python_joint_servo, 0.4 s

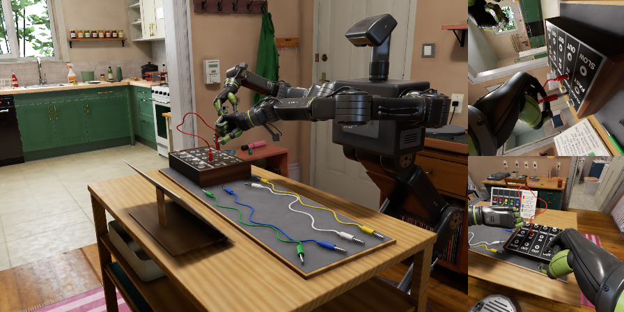R joints 125 95 -103 107 114 -67 24, 408 -374 198, -1 58 -81, 100 1 -1, 13, tips 15 27 125, 15 66 125, 6 44 74, -10 40 66, -22 39 59. L joints 97 1 -97 85 36 -41 3, 567 -200 149, 86 -5 -51, 5 100 -2, 1, tips 18 -36 106, 18 -60 108, 7 -45 63, -10 -43 56, -22 -42 51. Torso joints 336. Base. Camera 1120 924 450, -47 -84 -27, -87 49 -3
right.servo_j([2.174, 1.663, -1.800, 1.868, 1.992, -1.162, 0.426])
right.gripper.move(0.013)
right.move_thumb(0.015, 0.027, 0.125)
right.move_index(0.015, 0.066, 0.125)
right.move_middle(0.006, 0.044, 0.074)
right.move_ring(-0.010, 0.040, 0.066)
right.move_little(-0.022, 0.039, 0.059)
left.servo_j([1.695, 0.016, -1.698, 1.478, 0.627, -0.707, 0.046])
left.gripper.move(0.001)
left.move_thumb(0.018, -0.036, 0.106)
left.move_index(0.018, -0.060, 0.108)
left.move_middle(0.007, -0.045, 0.063)
left.move_ring(-0.010, -0.043, 0.056)
left.move_little(-0.022, -0.042, 0.051)
torso.move(0.336)
base.move(0.000, 0.000, 0.000)

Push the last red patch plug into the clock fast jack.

right.move_thumb(0.016, 0.027, 0.124)
right.move_middle(0.006, 0.044, 0.073)
right.move_little(-0.021, 0.039, 0.059)
left.servo_j([1.639, 0.016, -1.712, 1.492, 0.436, -0.709, 0.072])
left.gripper.move(0.000)
left.move_thumb(0.018, -0.041, 0.104)
left.move_index(0.019, -0.055, 0.105)
left.move_ring(-0.010, -0.044, 0.055)
left.move_little(-0.021, -0.042, 0.051)
